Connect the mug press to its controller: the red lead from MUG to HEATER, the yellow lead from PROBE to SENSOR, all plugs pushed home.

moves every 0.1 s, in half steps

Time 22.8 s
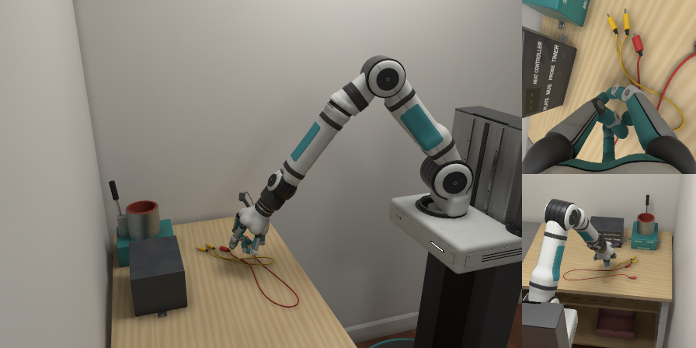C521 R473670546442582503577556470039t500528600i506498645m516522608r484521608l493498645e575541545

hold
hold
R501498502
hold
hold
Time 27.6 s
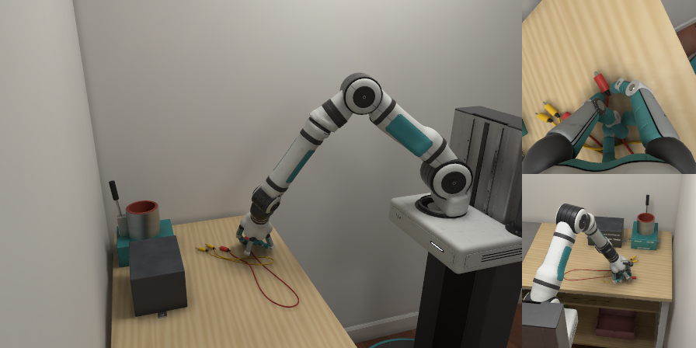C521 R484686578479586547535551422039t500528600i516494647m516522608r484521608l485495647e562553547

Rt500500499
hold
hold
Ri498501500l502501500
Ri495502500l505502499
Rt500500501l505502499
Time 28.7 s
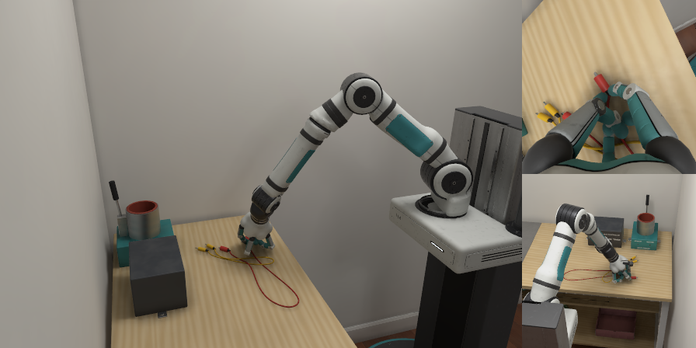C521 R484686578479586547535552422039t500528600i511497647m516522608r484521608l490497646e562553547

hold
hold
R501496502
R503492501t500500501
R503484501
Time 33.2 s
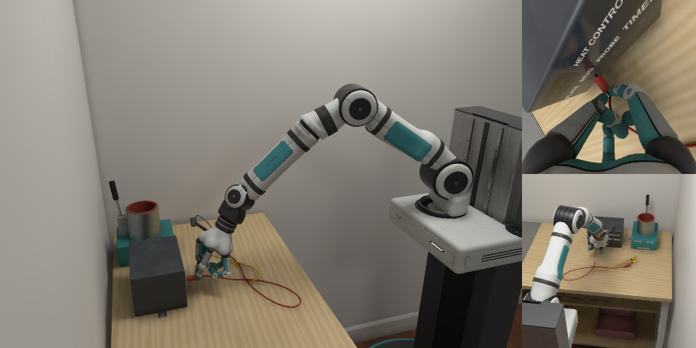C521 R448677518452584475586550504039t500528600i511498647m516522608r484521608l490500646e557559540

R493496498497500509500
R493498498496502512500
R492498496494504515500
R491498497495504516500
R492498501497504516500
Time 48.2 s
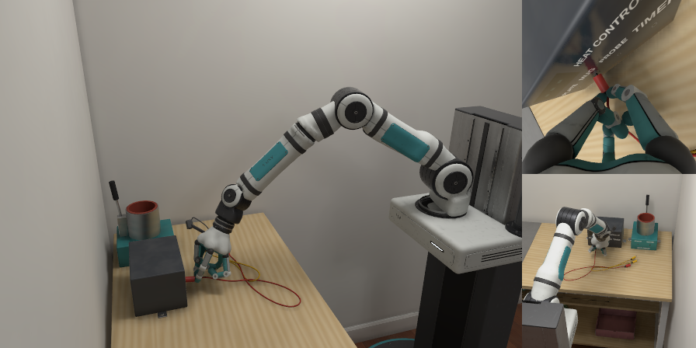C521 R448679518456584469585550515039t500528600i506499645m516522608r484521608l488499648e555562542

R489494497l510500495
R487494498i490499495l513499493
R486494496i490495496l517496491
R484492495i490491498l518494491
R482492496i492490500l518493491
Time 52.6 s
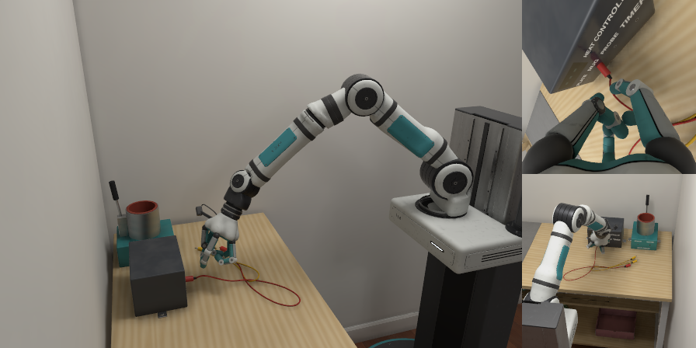C521 R454668521454582467588548495039t500528600i515495646m516522608r484521608l484495647e562553544

R527484512461554483500
R523490511456558483500
R521492514456558483500
R520494515458558480500
R518496515458558480500
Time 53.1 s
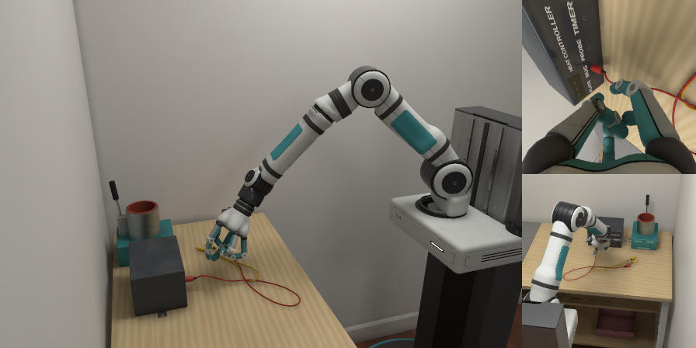C521 R460666524447576462573518434039t500528600i515495646m516522608r484521608l484495647e567548547

R514496516456558483500
R514498516456558483500
R514500516458558482500
R512500517458558482500
R511500515456558483500
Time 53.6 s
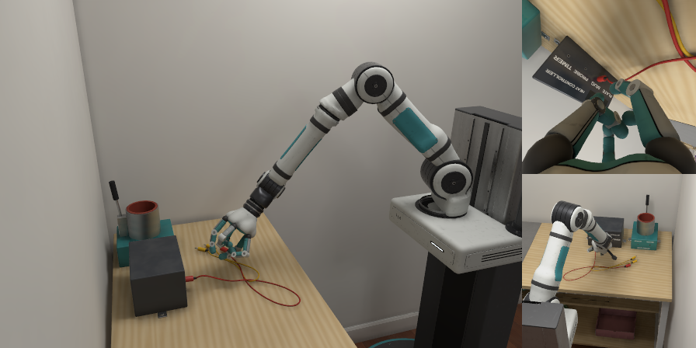C521 R462666529438570464525474407039t500528600i515495646m516522608r484521608l484495647e569546548

R511500515457558485500
R511500515457558485500
R511500515455558485500
R509500516455558485500
R509500514455558485500
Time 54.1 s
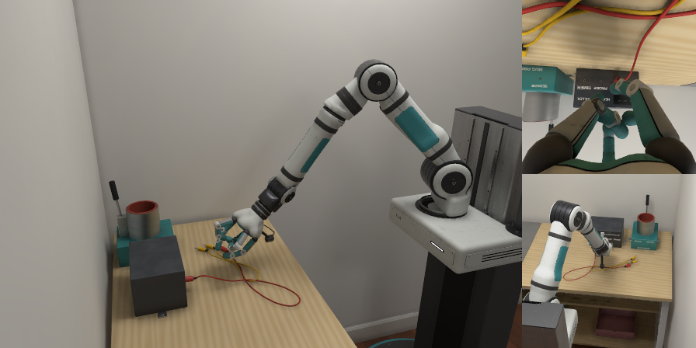C521 R465666533429565473469437428039t500528600i515495646m516522608r484521608l484495647e571544548

R509500514456558487500
R509500516456560489500
R509502516456560489500
R509500514454558490500
R509500514455558492500
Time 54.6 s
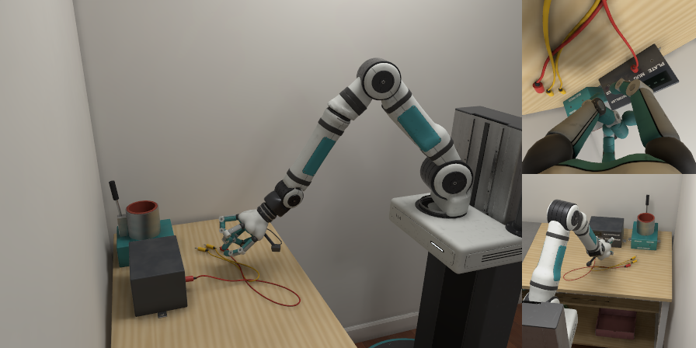C521 R467667537425564487437423488039t500528600i515495646m516522608r484521608l484495647e573543546

R508500516455558492500
R508502516454558494500
R508502516454560496500
R507500515454560496500
R507500515454558496500
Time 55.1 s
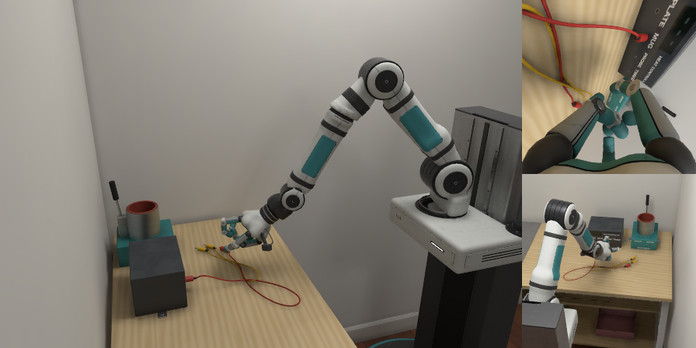C521 R469668541424565501446437556039t500528600i515495646m516522608r484521608l484495647e573542543

R508500516455558498500
R508500516456560500500
R507502515456560500500
R507502515454560501500
R508502516454560502500
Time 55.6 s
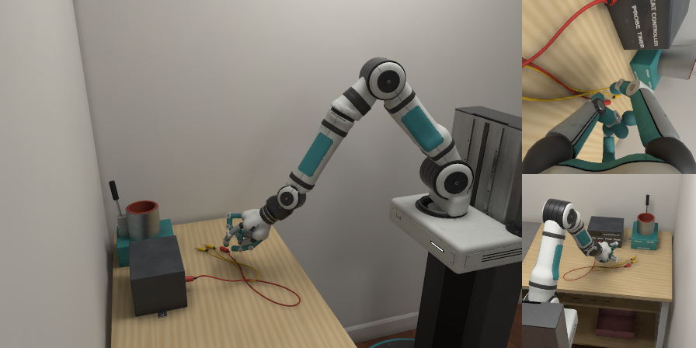C521 R470668546429569514492472596039t500528600i515495646m516522608r484521608l484495647e574542542

R508500518455560504500
R508500518456560506500
R508500516458560506500
R508502516458560506500
R508502516456560506500
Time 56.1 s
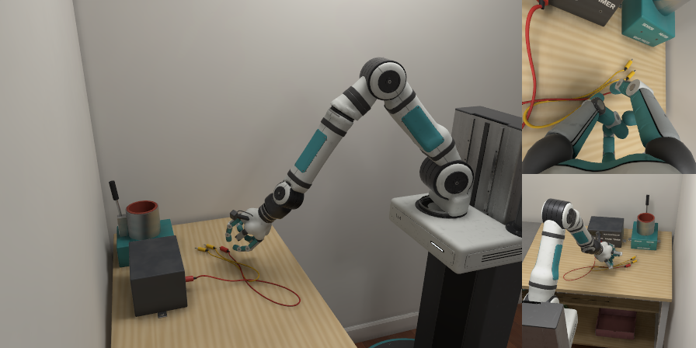C521 R472669550436573524548514587039t500528600i515495646m516522608r484521608l484495647e574542541

R506502519456560506500
R506502519458560508500
R506504519458562508500
R509504520458562508500
R507504521459562509500
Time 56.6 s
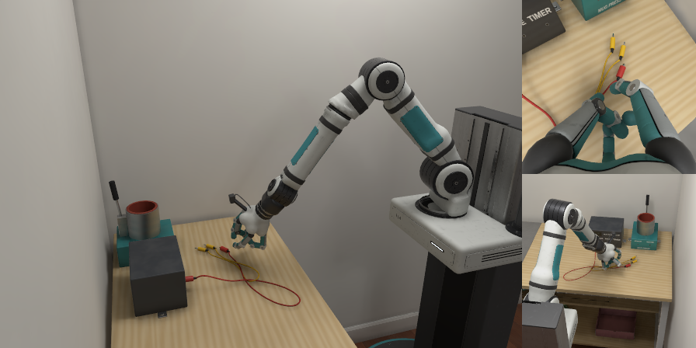C521 R474671556445579528583545534039t500528600i515495646m516522608r484521608l484495647e573543542

R507504521459562509500
R508506523461562509500
R506508523463562508500
R501512521466556507500
R497514516471546508500
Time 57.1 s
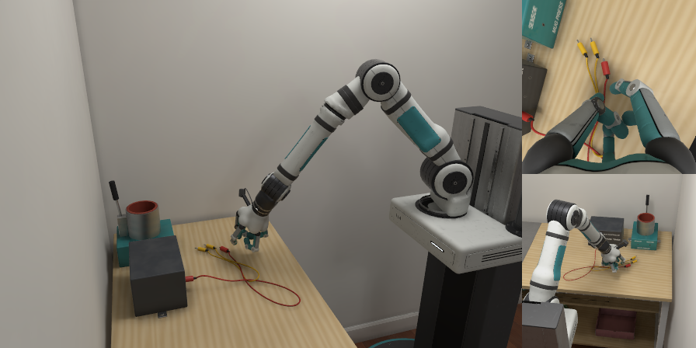C521 R475674561454585527579553468039t500528600i515495646m516522608r484521608l484495647e572544545

R494518513480530504500
R490520509490514501500
R493514504
hold
R503498501
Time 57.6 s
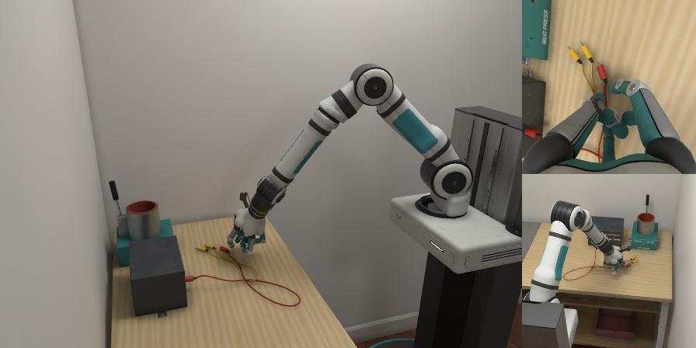C521 R473678563456586526574551457039t500528600i515495646m516522608r484521608l484495647e568547546

hold
hold
hold
R494506502499506503500
R485514505495512504500
R479524507491518505500
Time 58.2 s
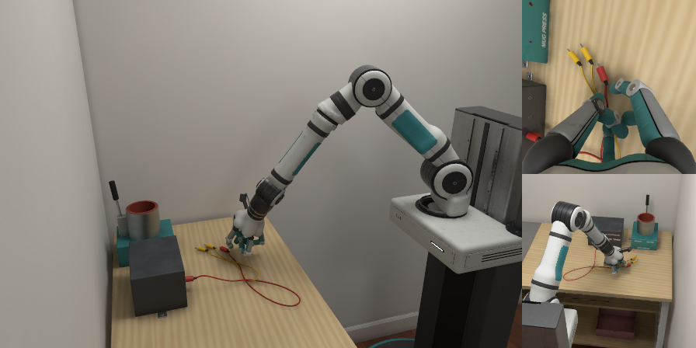C521 R472679563456586526571551453039t500528600i515495646m516522608r484521608l484495647e566549546

R475526508490522508500
R484524508494516506500
R491518505497508503500
R497510503
R501506502
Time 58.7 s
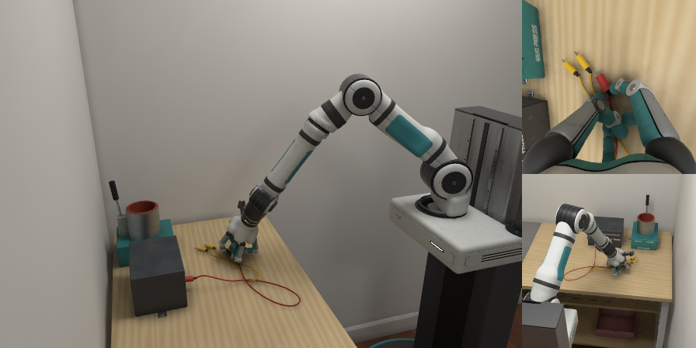C521 R467685565456585527563551442039t500528600i515495646m516522608r484521608l484495647e561554547

R503504501
R502502499
R502500499
hold
Ri501500500
Ri501500501
hold
R503500501
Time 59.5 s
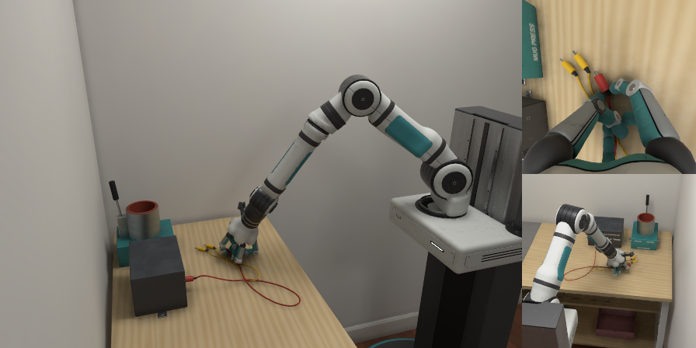C521 R468686564455585527563551442039t500528600i515495647m516522608r484521608l484495647e561554547

R501502502
R501504502
Ri503501500
hold
Ri505503501
Ri506503502
Ri506504503
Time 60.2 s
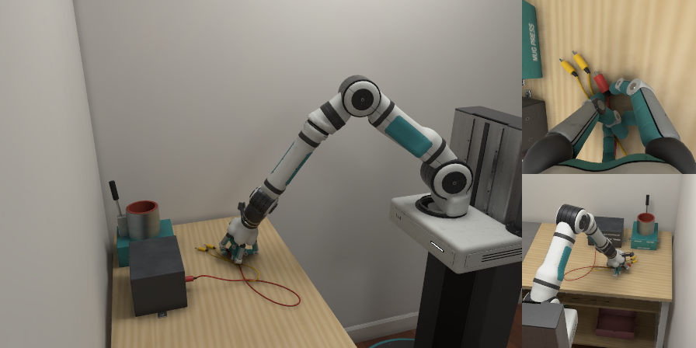C521 R467686565455585527563551442039t500528600i515494646m516522608r484521608l484495647e561555547

R503500501t500500499i504505502
R500498500506502494500i503506501
R498496501513504489500i503506501
R499496498510502492500t500500501i502504502
Ri500499501
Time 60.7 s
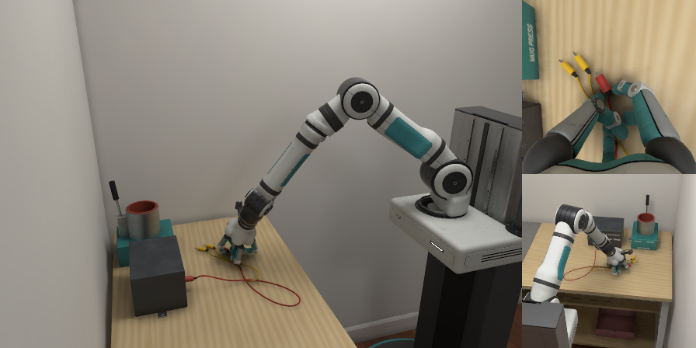C521 R467686564460586533565552445039t500528600i517499648m516522608r484521608l484495647e560556545

R503500501i498496501
Ri497492499
Rt500500499i498492499
Ri500497499
Ri501502500
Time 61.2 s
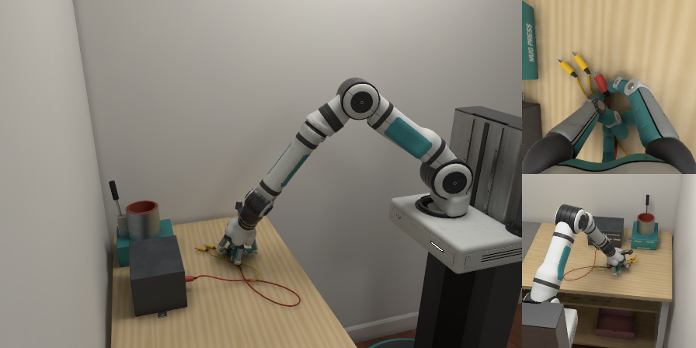C521 R467686565460586533565552444039t500528599i514491647m516522608r484521608l485495647e560556545

Ri501504500
hold
Rt500500501i496503500l504501500
Ri495502499l506502499
Ri494502499l506502498
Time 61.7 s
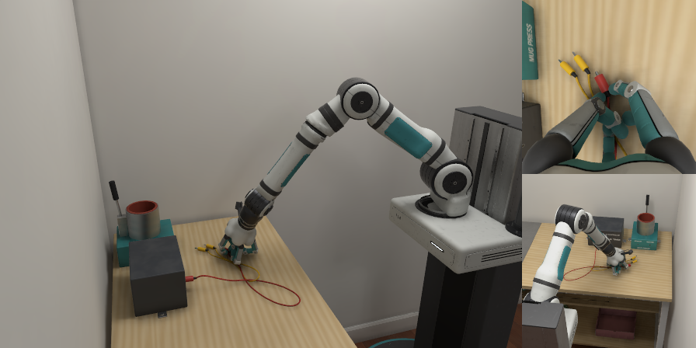C521 R467686565460586533565552444039t500528600i512496647m516522608r484521608l488496647e560556545

Ri493503497l508502497
Rt500500499i493503497l508502497
Ri492503496l508502496
Ri492502496
Ri492501496l507501496
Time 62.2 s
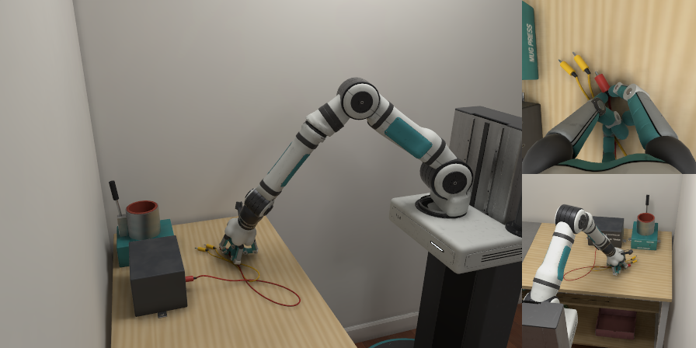C521 R467686565460586533565552444039t500528599i510498647m516522608r484521608l490498646e560556545

hold
Rt500500501
hold
hold
R503494501
R503490501
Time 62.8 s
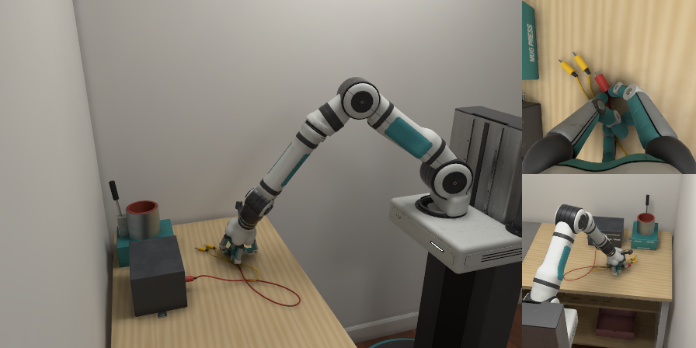C521 R467685565460586533565552444039t500528600i510498647m516522608r484521608l490498646e560556545

R500482500
R500476500
R501470502
R503468501
R503478501
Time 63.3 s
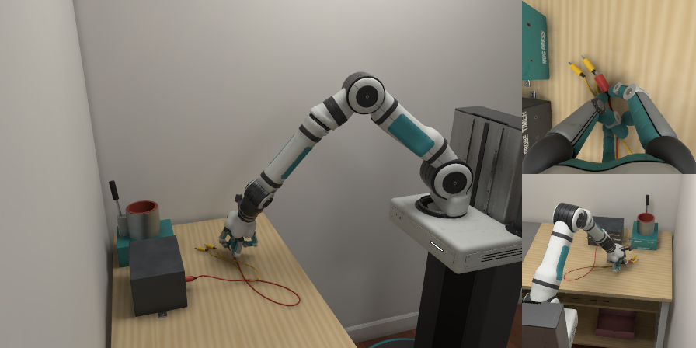C521 R467679565460585533565552444039t500528600i510498647m516522608r484521608l490498646e563552545

R502490499
R502498499499500498500
hold
hold
hold
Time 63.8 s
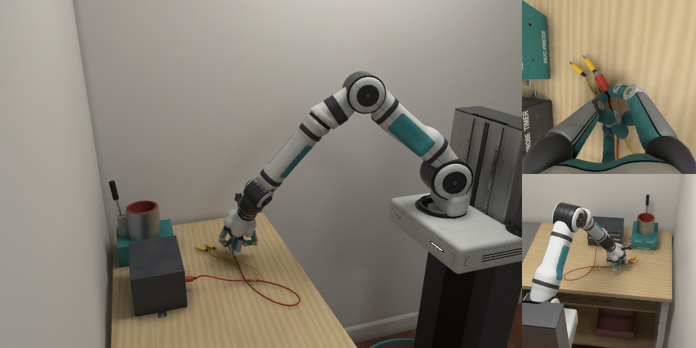C521 R467678564461586533565551444039t500528600i510498647m516522608r484521608l490498646e563552545

R502496527501496504500
R504492551505490509500
R507490565504482511500
R506490570499476511500
R504490575497472509500
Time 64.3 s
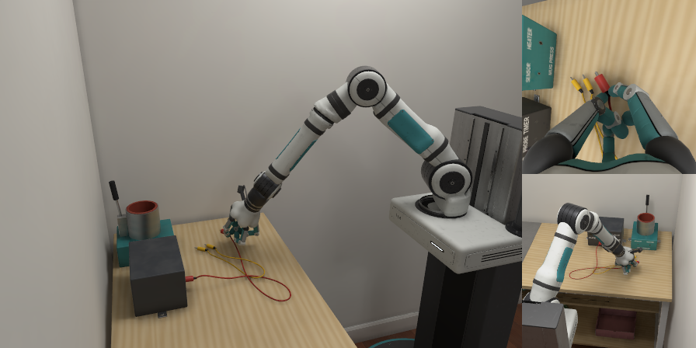C521 R468677579450582528569557455039t500528600i510498647m516522608r484521608l490498646e566549552

R497490579496466508500
R481492590494454508500
R466492594494444508500
R454494572497448505500
R451496542500456500500
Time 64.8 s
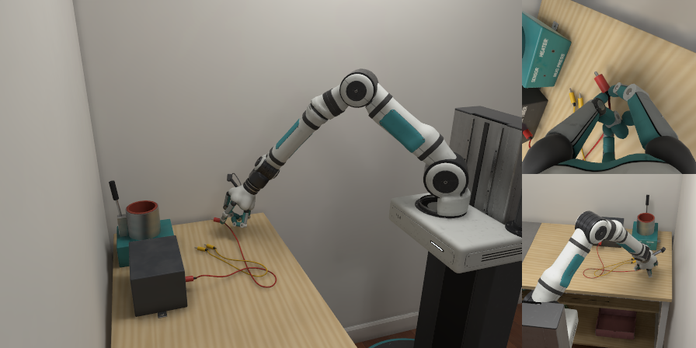C521 R461675599439579502578560483039t500528600i510498647m516522608r484521608l490498646e566554571

R442498504506454494500
R437500476511450490500
R434502461511458490500
R434504459510470492500
R442502464508484497500
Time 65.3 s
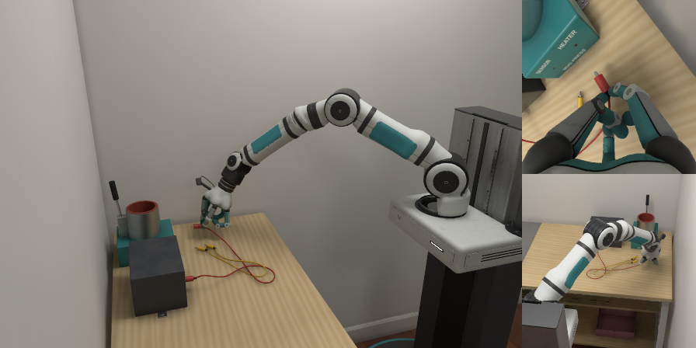C521 R442677593450585486583552521039t500528600i510498647m516522608r484521608l490498646e556568572

R458502476
R477498487
R490496495500500500500
hold
R502498499
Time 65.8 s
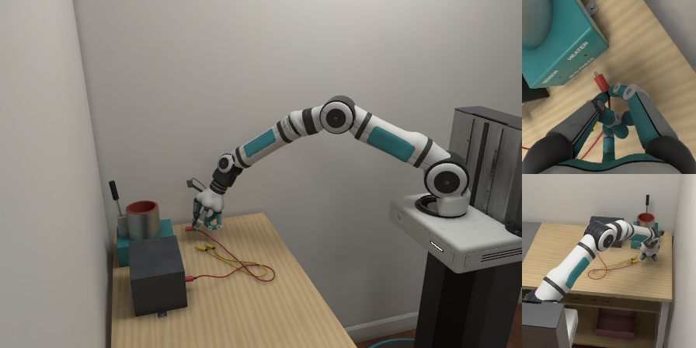C521 R437677590450586486583552523039t500528600i510498647m516522608r484521608l490498646e552573571

R502498499
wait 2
R495498497
R485498494501500497500
R476498491503498495500
R471498489503498495500
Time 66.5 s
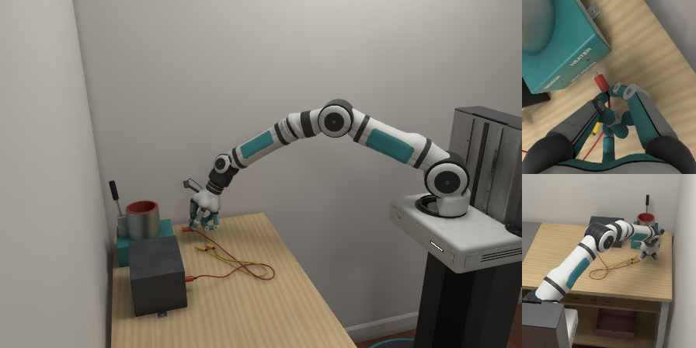C521 R433677589452587486583550523039t500528600i510498647m516522608r484521608l490498646e550577570

R476498491
R485498494
R491498497
R491496497
R492496496497500505500
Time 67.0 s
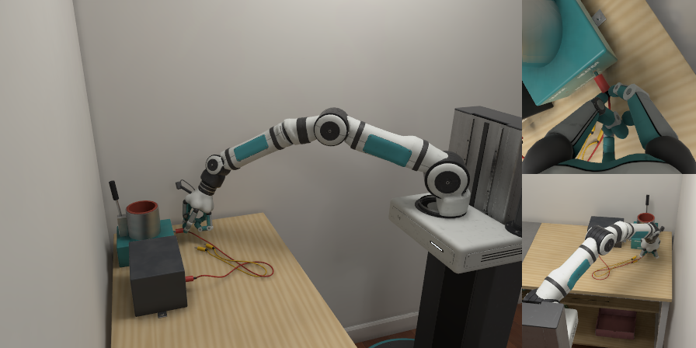C521 R428678588453587487584549524039t500528600i510498647m516522608r484521608l490498646e548583569

R494496496497500509500
R495496497495500516500
R494498496494500521500
R495498497494500521500
R493498498494500521500
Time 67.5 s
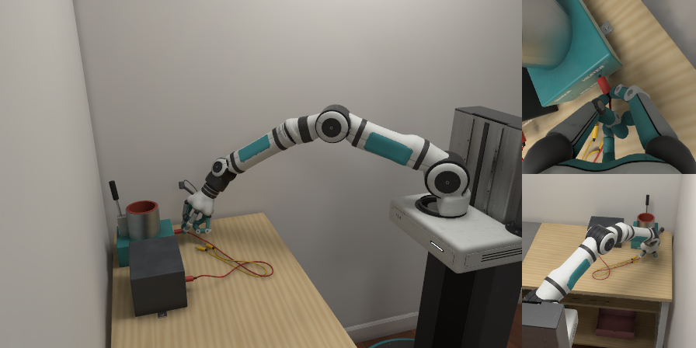C521 R427678587441579483576561522039t500528600i510502646m516522608r484521608l490502646e549580571

R491496497496500514500
R488496496498500507500l507496497
R487496494499500504500l507494498
R485496494i493494498
R485494492i494493498l506492499
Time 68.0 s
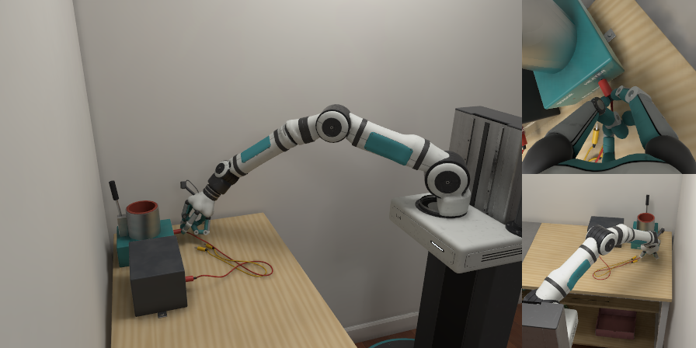C521 R425677587436575482572566520039t500528600i510505645m516522608r484521608l490505645e549580571

R482494491i494492499l506490499
R485496492
R483494493
hold
hold
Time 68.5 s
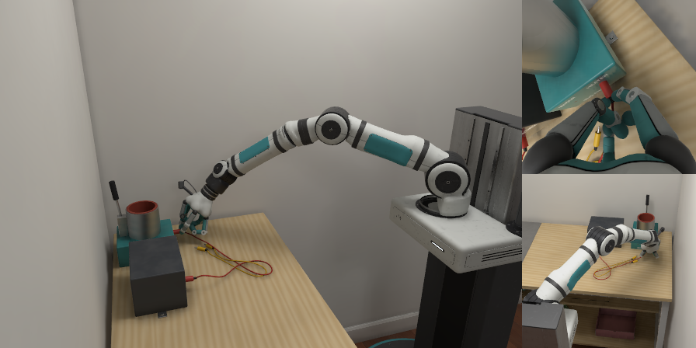C521 R423677587437575482572566520039t500528600i510507644m516522608r484521608l489507644e549582571

hold
R497498497
R506502500
R511502501
R511502501i493495498l507493498
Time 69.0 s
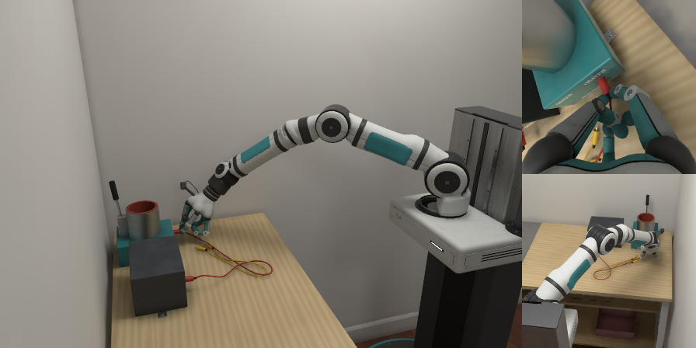C521 R425678587436575482572566520039t500528600i510501646m516522608r484521608l490500646e549580571

R508500499i491498496l508497497
hold
hold
R502496499i505498500l493498501
Ri507498501
Ri507498501l493498500
